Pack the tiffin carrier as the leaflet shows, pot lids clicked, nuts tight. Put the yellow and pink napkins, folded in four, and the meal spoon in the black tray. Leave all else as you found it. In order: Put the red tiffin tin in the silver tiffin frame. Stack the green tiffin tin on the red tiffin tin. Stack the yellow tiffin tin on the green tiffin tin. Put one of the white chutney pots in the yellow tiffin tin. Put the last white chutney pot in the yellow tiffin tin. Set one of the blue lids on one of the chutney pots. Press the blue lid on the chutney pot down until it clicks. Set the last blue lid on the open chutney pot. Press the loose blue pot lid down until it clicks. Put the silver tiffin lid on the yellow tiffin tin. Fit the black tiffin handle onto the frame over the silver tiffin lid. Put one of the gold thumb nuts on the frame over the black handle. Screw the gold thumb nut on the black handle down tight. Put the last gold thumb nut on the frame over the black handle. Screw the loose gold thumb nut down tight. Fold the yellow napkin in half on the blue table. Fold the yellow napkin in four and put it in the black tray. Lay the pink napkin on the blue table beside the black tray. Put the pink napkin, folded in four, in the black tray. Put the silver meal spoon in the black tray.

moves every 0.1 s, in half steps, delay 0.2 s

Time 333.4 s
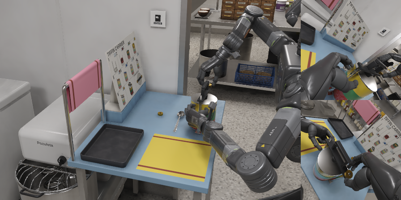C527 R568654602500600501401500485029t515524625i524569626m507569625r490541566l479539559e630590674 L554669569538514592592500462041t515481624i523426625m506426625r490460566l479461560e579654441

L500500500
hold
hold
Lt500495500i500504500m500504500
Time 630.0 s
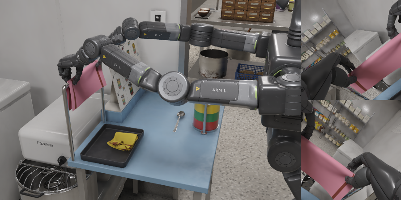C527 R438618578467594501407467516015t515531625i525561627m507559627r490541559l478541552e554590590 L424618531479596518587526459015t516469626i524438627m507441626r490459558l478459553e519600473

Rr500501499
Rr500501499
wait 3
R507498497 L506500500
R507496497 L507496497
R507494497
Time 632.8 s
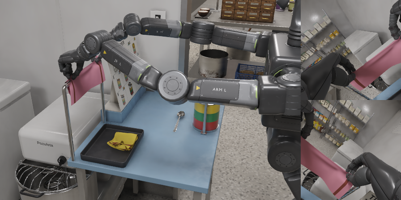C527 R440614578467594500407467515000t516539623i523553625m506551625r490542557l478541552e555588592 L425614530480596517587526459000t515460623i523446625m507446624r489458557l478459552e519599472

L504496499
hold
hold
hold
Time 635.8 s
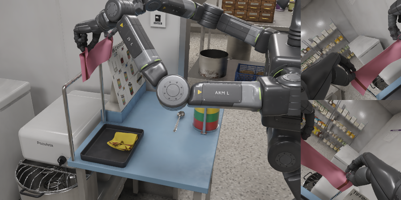C527 R460586568462593502409462515000t516540624i524552625m505549625r490543556l478542551e565574604 L446586521474595519586531459000t516458623i524446625m506448624r490457556l478458551e517600456

R559538470498500494500 L558538468500500494500
R555544470499500492500 L557544469497500493500
R552548469499500492500 L555548470497500493500
R551550471498498494500 L553552470497502493500
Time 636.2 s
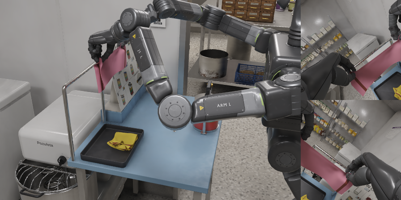C527 R472595561465594501407466516000t516540624i524552625m505549625r490543556l478542551e568577610 L459594514478596518587528459000t516458623i524446625m506448624r490457556l478458551e518611448

R551552471498498494500 L551552471500502494500
R551552471498500494500 L551552471500500494500
R551552471499500492500 L550554469497500493500
R553554470499500492500 L550552469497500493500
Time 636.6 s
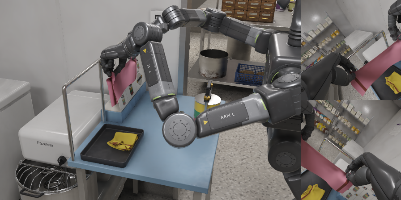C527 R483606555469595499406469516000t516540624i524552625m505549625r490543556l478542551e570581613 L469606508482597517588524459000t516458623i524446625m506448624r490457556l478458551e522621440

R551550471498500494500 L549550472498500494500
R549552472498500494500 L551552471498500494500
R550554474498500494500 L550554474497500493500
R548554475500500494500 L548554475497500493500
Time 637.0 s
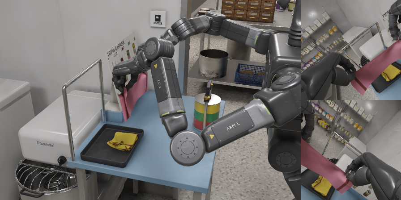C527 R493617549473596498405474516000t516540624i524552625m505549625r490543556l478542551e570585614 L480617502486598516589520458000t516459623i524446625m506448624r490457556l478458551e527630431

R545556478499500492500 L545554478498500494500
R542554481497500493500 L542554481497500493500
R539554485497500493500 L537554485497500493500
R534554489499500492500 L534554489499500492500
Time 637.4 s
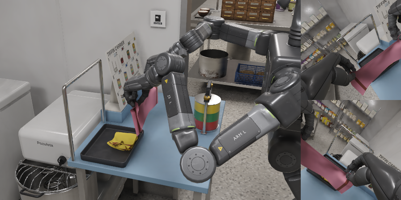C527 R503629544478597497404479516000t516540624i524552625m505549625r490543556l478542551e570590615 L489629497490599514590515458000t516459623i524446625m506448624r490457556l478458551e534637424

R535556490498500490500 L533556491499500492500
R533556491496500491500 L533556491496502491500
R533556491497500493500 L533556491496500491500i498507498
R533558491497500493500 L533556491497500493500
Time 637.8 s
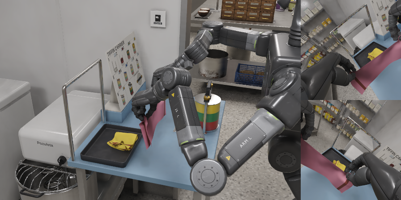C527 R510641542484599495403485517000t516540624i524552625m505549625r490543556l478542551e570596615 L496641495496599513590509458000t516459623i524446625m506448624r490457556l478458551e541643419

R533554491497500493500 L533556491497500493500
R529550493497500493500 L531550492497500493500m500504498
R526544494498500494500 L525544492498500494500
R522534496500498496500 L519532494499500496500
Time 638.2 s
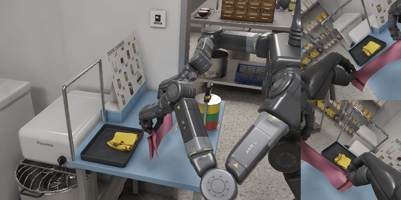C527 R516653540489599493402490517000t516540624i524552625m505549625r490543556l478542551e570603615 L503653493502599511591503458000t516459623i524446625m506448624r490457556l478458551e548648415

R516520496 L516520496499500496500
R508510499499500498500 L508508499
L504502500
hold
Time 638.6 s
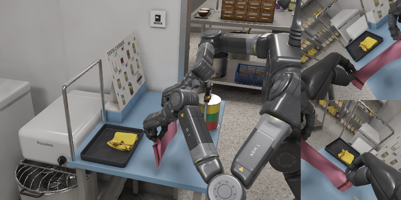C527 R519659539492599493402493517000t516540624i524552625m505549625r490543556l478542551e570606614 L505658492504599510591500458000t516459623i524446625m506448624r490457556l478458551e551649413

hold
hold
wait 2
R501498502 L499498503
hold
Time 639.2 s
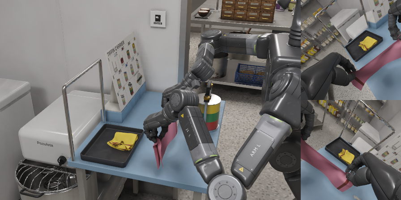C527 R519659539492599493402493517000t516540624i524552625m505549625r490543556l478542551e570606614 L506659492504599510591500458000t516459623i524446625m506448624r490457556l478458551e551649413

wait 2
R503498501
R504498500 L504498500
R516500498499500498500 L516500496499500498500
R529502493498500494500 L529502493500500494500
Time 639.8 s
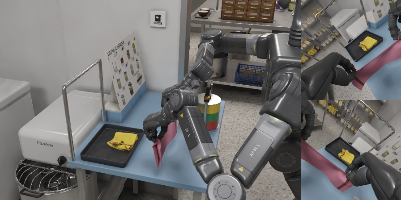C527 R519659539492599493402493517000t516540624i524552625m505549625r490543556l478542551e571606615 L505659492504599510591500458000t516459623i524446625m506448624r490457556l478458551e551649413

R545504489497500493500 L544502487499500492500e510496481
R556504484498500490500 L556504484496500491500e513494478
R562504482497500488500 L562506482496500489500e515498479
R558506483497500488500 L558508483497500488500
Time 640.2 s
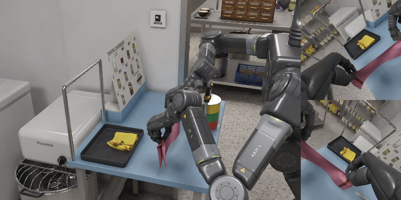C527 R526660537496600492402497517000t516540624i524552625m505549625r490543556l478542551e571607614 L512659490509599509591496458000t516459623i524446625m506448624r490457556l478458551e553649410

R539516489496500491500 L539514489496500491500
R519524494497500493500 L519522494496502491500
R503530501498500494500 L503530501497502493500
R491534506498500494500 L491534504498500494500
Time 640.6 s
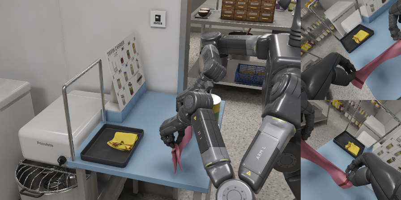C527 R536662534503599489402505517000t516540624i524552625m505549625r490543556l478542551e570609614 L522662487516599507590489458000t516459623i524446625m506448624r490457556l478458551e556649407

R481530507498500494500 L481530507498500494500
R476526510497500493500 L478526509498500494500
R474524510499500492500 L471524509498500494500
R470524512500500494500 L470524510500500494500
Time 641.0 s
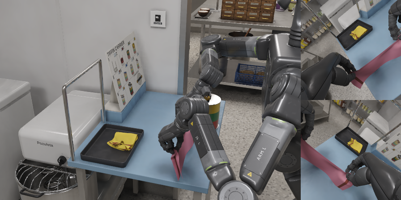C527 R534669535508599488402510517000t516540624i524552625m505549625r490543556l478542551e572612614 L520669488521598505589483458000t516459623i524446625m506448624r490457556l478458551e557651409

R471524509498500494500 L471522509499500492500
R473522508497500493500 L473522508497500493500
R476522510497500493500 L473522508498500494500
R476522510498500494500 L476522510498500494500
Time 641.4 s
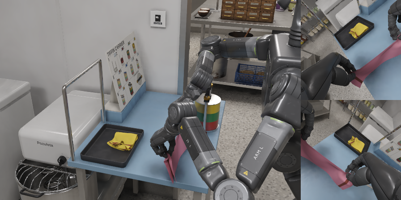C527 R528675537513598487403515517000t516540624i524552625m505549625r490543556l478542551e571613614 L514674490526596504588478458000t516459623i524446625m506448624r490457556l478458551e554652412

R478520509498500494500 L480520508498500494500
R481518506498500494500 L481518507498500494500
R485514506499500496500 L485514506
R491510504 L491508504499500498500
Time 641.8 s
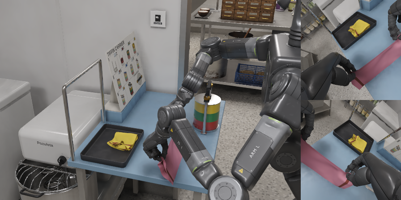C527 R522679539518597485404521517000t516540624i524552625m505549625r490543556l478542551e571615613 L508679491531595502587473458000t516459623i524446625m506448624r490457556l478458551e552653416

L496502501
hold
L502498499
hold
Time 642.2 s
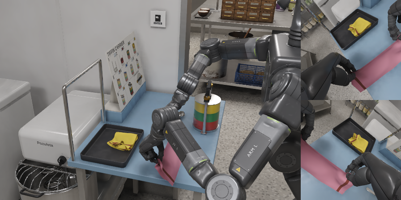C527 R520681539520597485404522516000t516540624i524552625m505549625r490543556l478542551e571615612 L506681492532595502586471458000t516459623i524446625m506448624r490457556l478458551e551653417

hold
hold
R494504502499500498500 L494504502499500498500
R486510503499500496500 L487510501499500496500
R477518503498500494500 L477516503498500494500
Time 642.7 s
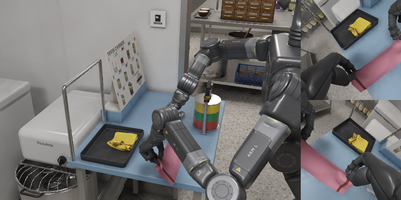C527 R520682539520597485404522516000t516540624i524552625m505549625r490543556l478542551e571615612 L506682492533594502586471459000t516459623i524446625m506448624r490457556l478458551e551653418

R473522502497500493500 L473522502498500494500
R471524503497500493500 L471524503498500494500
R471524503497500493500 L471524503497500493500
R474524504497500493500 L474524504499500492500
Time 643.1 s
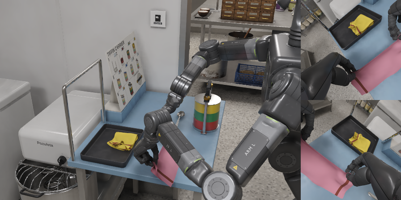C527 R514686539525595483405528516000t516540624i524552625m505549625r490543556l478542551e569617609 L500686492537593500585466459000t516459623i524446625m506448624r490457556l478458551e549653421

R474524504498500494500 L474524504500500494500
R474522504498500494500 L474522504498500494500
R475520503498500494500 L475522503498500494500
R478518504499500496500 L479520502498498494500
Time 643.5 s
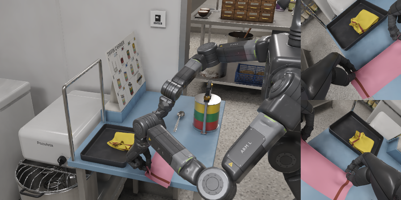C527 R508692540530593481407533515000t516540624i524552625m505549625r490543556l478542551e566619605 L494692493542591499583461459000t516459623i524446625m506448624r490457556l478458551e546652426

R484516502499500496500 L484516502
R488512503 L488510503499500498500
R492508501499500498500 L492508501
hold
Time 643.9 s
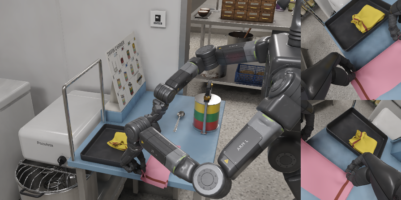C527 R504696540533592480408536515000t516540624i524552625m505549625r490543556l478542551e565621602 L490696493546589498581458460000t516459623i524446625m506448624r490457556l478458551e544652429

R501500502
hold
hold
hold
hold
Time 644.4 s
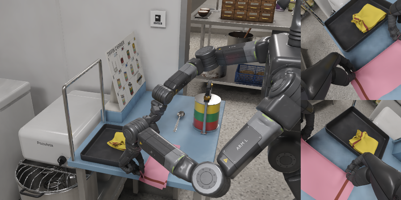C527 R504696540534592480408537515000t516540624i524552625m505549625r490543556l478542551e564621601 L490696494546589498581458460000t516459623i524446625m506448624r490457556l478458551e543652430

R501496502 L501496502
R501494502t500509497i498496498m501497498r500499502l501499501 L499496503t500493497i499504498m500501499r500501502l501501501
R498494501501500502500t499501499i499502499m501504499r500497504l501498505 L498494501t499500500i499499499m500497501r500501503l501501503
R498494501t499498501i500504500m501506500r500499506l501497507 L498492501499500503500t499505501i500496500m500494501r500502508l501502504
R496492501501500502500t499491501i500508500m500511500r500499504l500499504 L496492501t499510501i500493500m500491501r500502507l501502506
R497492503501500504500t499493501i500505500m500507501r500500503l500500502 L497492503501500504500t499507501i500495501m500495501
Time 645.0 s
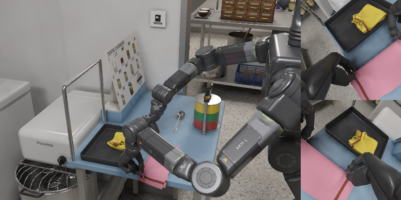C527 R503696541533592481408536515000t516541623i524554625m506552624r490541559l479540554e564621601 L489696494546589498581458460000t516459623i524445625m506446624r490458559l478459553e543652430

R496492501t500492500i500508500m500508500r500500502l500500502 L497492503t500507501i500494501m500494501r500501503l500501504
R498494501501500502500t500498500i500502500m500502500 L498492501t500503500i500497500m500497500l500500502
R498492501501500502500t500494500i500506500m500506500r500500502 L496492501501500502500t500506500i500495500m500495500r500500501
R499492503501500504500t500497500i500503500m500503500 L496492501501500504500t500501500i500499500m500499500
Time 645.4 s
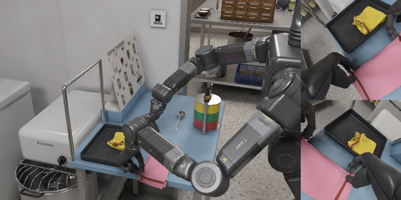C527 R502695541532593481407535515014t515532624i524562625m506562625r490541563l478539558e564620601 L488695494544590499582459460015t515468624i524438626m506438625r490460565l479461559e543651430

R497492503t500494500i500506500m500506500r500500502 L499492503t500506500i500494500m500495500
R499490503500500504500t500497500i500502500m500502500r500500501 L499490503500500504500t500502500i500498500m500498500
R498476501501500508500t500496500i500504500m500503500 L496476501501500508500t500505500i500496500m500496500
R496462501503500514500i500502500 L496460501503500514500
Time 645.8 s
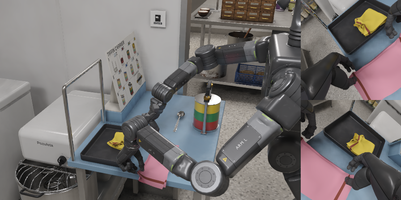C527 R501694541530594482407533515024t515527624i524567625m506567625r490541565l478539559e564620601 L487694494542591499583461460024t515472624i524434626m506434625r490460566l479461560e542651430

R496454500506500515500 L497454499506500515500m500498500
R499458498505500513500 L499458498505500513500
R499466498503500512500 L497466499503500512500
R498476501501500508500 L498476501501500508500
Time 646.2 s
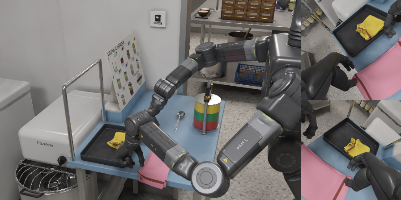C527 R500686541521596485404524516029t515525624i524569625m506569625r490541566l478539559e564616604 L486686494534594502586470459030t515476624i524431626m506431625r490460566l479461560e543650427

R501486502 L501486502501500504500
R503494501501500502500
hold
hold
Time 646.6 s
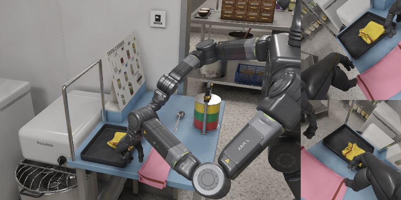C527 R499682542517598485403519516029t515524624i524569625m506569625r490541566l478539559e565614605 L485682494529596503587475459030t515476624i524431626m506431625r490460566l479461560e543650426

R504494505502500499500 L503496492502506506500i500499500m500499500
R506488510501500497500 L504494483504514511500t500502500i500497500m500498500
R511482517503500497500 L505494474506520515500m500497500
R513478521503502497500 L507494469507524519500
